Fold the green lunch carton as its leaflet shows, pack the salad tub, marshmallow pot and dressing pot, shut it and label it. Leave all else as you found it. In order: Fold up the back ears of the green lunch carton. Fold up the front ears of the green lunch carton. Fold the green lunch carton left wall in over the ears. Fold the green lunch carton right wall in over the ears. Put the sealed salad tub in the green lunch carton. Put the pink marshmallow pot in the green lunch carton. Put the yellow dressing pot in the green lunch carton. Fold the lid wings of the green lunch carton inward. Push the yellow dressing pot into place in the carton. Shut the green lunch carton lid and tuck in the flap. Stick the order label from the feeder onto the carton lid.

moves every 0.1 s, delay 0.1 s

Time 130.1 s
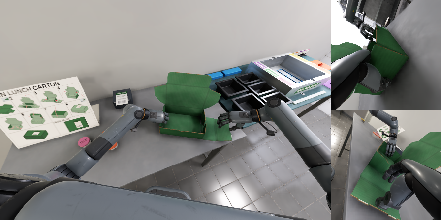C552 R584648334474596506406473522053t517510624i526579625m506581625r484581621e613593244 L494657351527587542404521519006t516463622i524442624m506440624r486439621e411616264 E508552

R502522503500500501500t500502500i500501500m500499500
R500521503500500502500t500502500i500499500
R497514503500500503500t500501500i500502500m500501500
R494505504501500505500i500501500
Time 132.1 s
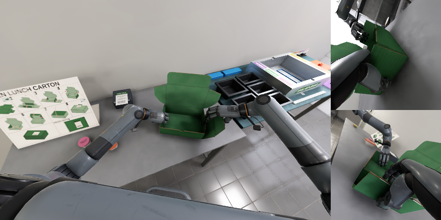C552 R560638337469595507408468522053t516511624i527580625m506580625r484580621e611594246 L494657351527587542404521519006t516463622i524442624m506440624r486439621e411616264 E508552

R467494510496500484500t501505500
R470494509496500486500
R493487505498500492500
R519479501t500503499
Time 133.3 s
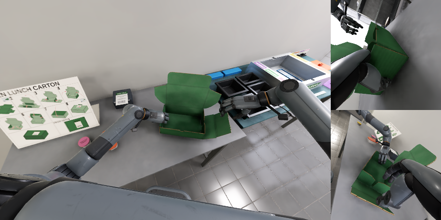C552 R578622334478597506405477522049t517514624i527580625m506580625r484580621e618584243 L494657351527587542404521519006t516463622i524442624m506440624r486438621e411616264 E508552

R539528494502500513500
R532531496502500511500
R518521499501500507500
R505508502
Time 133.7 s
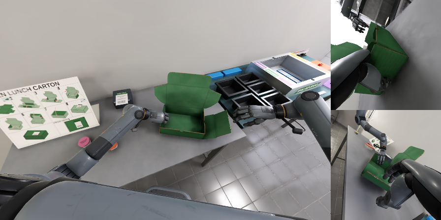C552 R595632330459590511412457521050t517514624i527580625m506580625r484580621e616589241 L494657351527587542404521519006t516463622i524442624m506440624r486438621e411616264 E508552

R500502504
hold
R500504504499500500500
R497512504500500504500
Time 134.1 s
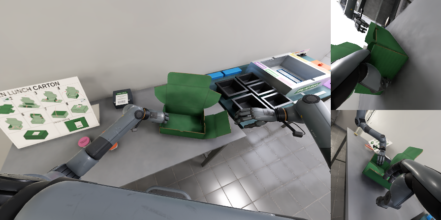C552 R596634330457589511413455520050t517514624i527580625m506580625r484580621e615590241 L494657351527587542404521519006t516463622i524442624m506440624r486438621e411616264 E508552

R494520505501500509500
R493524505502500511500
R491522505502500511500e490511511
R483511505502499510500
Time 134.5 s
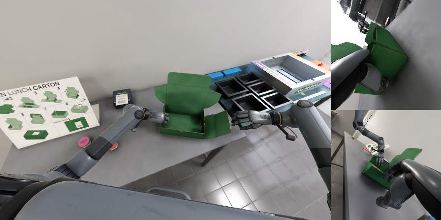C552 R594640331447584513418446519050t517514624i527580625m506580625r484580621e611595244 L494657351527587542404521519006t516463622i524442624m506440624r486438621e411616264 E508552

R476497507502500509500
R472490508501500507500
R472487508501500504500
R472486508500500502500
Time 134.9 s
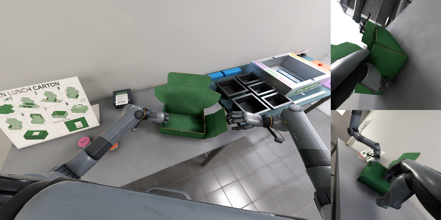C552 R584640332436575515427434517050t517514624i527580625m506580625r484580621e608598245 L494657351527587542404521519006t516463622i524442624m506440624r486438621e411616264 E508552

R472486508
R471489508e501501496
R471492508e500501497
R471496509e498503499
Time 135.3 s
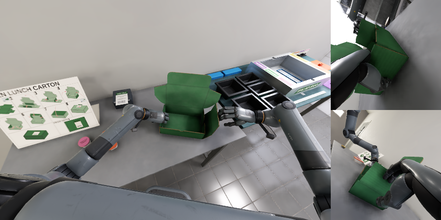C552 R571633334435574515428433517050t517514624i527580625m506580625r484580621e608599242 L494657351527587542404521519006t516463622i524442624m506440624r486438621e411616264 E508552

R470501508500500500500
R471504508500500498500
R473508508499500497500
R475512508498500496500
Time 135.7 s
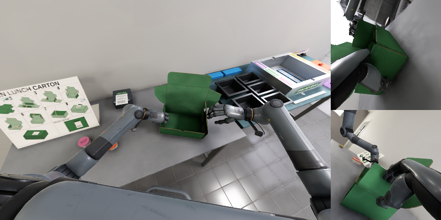C552 R559632336436575515427434517050t517514624i527580625m506580625r484580621e607601243 L494657351527587542404521519006t516463622i524442624m506440624r486438621e411616264 E508552

R478515507498500494500
R484519506499500494500
R489522505498500493500
R493519505497501489500i500501500
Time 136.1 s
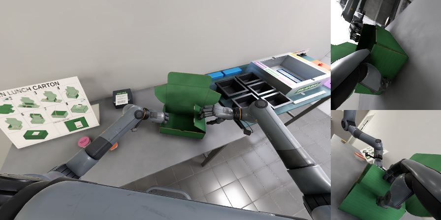C552 R550637338442580514422440518050t517514624i526579625m506580625r484580621e605603245 L494657351527587542404521519006t516463622i524442624m506440624r486438621e411616264 E508552

R496513504497501486500m500499500
R499508504498500490500
hold
Rm500498500
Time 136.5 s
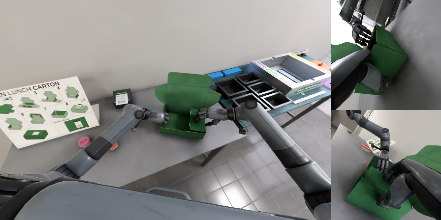C552 R548643338455589511414454520051t517514624i527580625m506581625r484580621e606601246 L494657351527587542404521519006t516463622i524442624m506440624r486438621e411616264 E508552

hold
Rt500503500i500497500m500499500r500497500
R500505505498501497500t500505500i500495500r500495500
R500509506498501494500m500499500e504494505
R500514506501500489500t500499500i500499500r500496500
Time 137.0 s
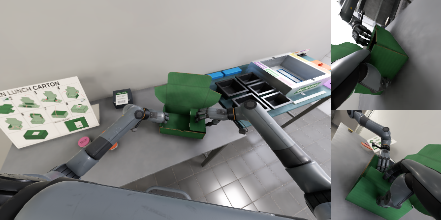C552 R548644338457590510413456521048t517515624i526579625m506581625r485578621e606600247 L494657351527587542404521519006t516463622i524442624m506440624r486438621e411616264 E508552

R500519504504500486500t500505499i500497499m500498499
R499520503506500485500t500505499
R500519504507500484500t500506500i500496500m500498500r500498500
R501517504507501484500t500504500i500496500m500498500r500499500
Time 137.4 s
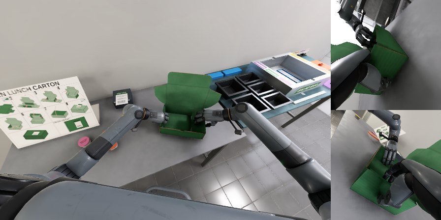C552 R548650339474595515406471519042t517519623i526577624m506579624r485575621e608598247 L494657351527587542404521519006t516463622i524442624m506440624r486438621e411616264 E508552

R501511504504501490500t500503500m500498500
Rt500503500i500495500m500497500r500499500
R501503503t500504499i500495500m500497500
R500502503t500504499i500494500m500497500 L500502503499500500500
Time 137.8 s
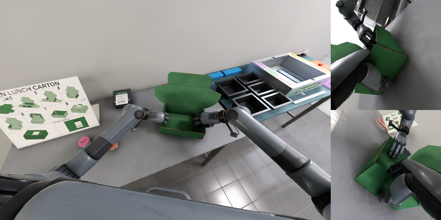C552 R549654339489597522403485518036t517523623i526575624m506577624r485574621e609597246 L494657351527587542404521519006t516463622i524442624m506440624r486438621e411616264 E508552

Rt501506499i499494499m500497500r500499500
Rt501507499i499494499m500497500r500498500
Rt501508499i500494499m500497500
Rt501509498i500494499
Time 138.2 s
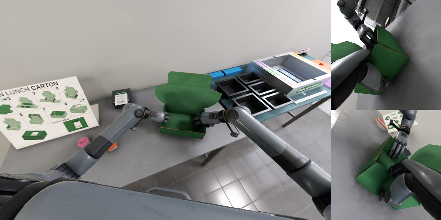C552 R549654338489597522403485518030t517526623i526571624m506573624r485572621e609597244 L494656350527588540404521518006t516463622i525442624m506440624r486438621e411615263 E508552

Rt501510498i499493499m500497500r500498500 L500503500
R499502501500500499500t501512498i499492499 L499507500502500500500t502488496i499506498m500503499
R498503500501501497500t501513497m500497499r500498500 L497517498504500500500t503480492i499511496m500505498r500503499
R497504499503501494500t502514496i499492498m500497499r500498499 L495525497505501501500t503477490i499513495m500506497
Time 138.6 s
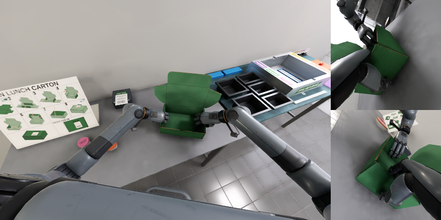C552 R550654339490597522403486519025t517528623i525568624m506570624r485570621e609597245 L494656350527587541404521519006t516463622i524442624m506440624r486438621e411616263 E508552

R498506500503501492500t502515496i499492498m500496499r500498499 L495526497503501501500
R499507502502501492500t503516496i499491498r500498500 L495526498
R500507502i499490498r500499500
R503507502500499498500t503517495r500499500
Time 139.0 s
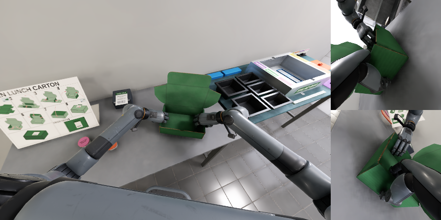C552 R549655340500596526402494520022t516529623i525568624m506568623r486568620e609597246 L494657352527587542404521519004t516462622i524443624m506441624r486438621e411616265 E508552

R505507501499498500500t503518494i499489497m500497499r500498500 Lt504478491
R506507501499499501500
R505506501499499501500t503518494i499486497m500495499 L495526498
R505506501499499501500r500497499
